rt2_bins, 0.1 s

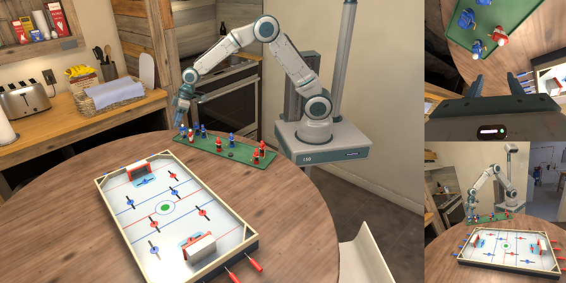R -34 -614 1080, 5 -43 -90, 99 12 0, 53. Base. Camera 1148 -494 1677, -85 3 -52, 8 99 -8

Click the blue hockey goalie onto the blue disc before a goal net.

0 118 134 123 129 129 125 132 128 128 128
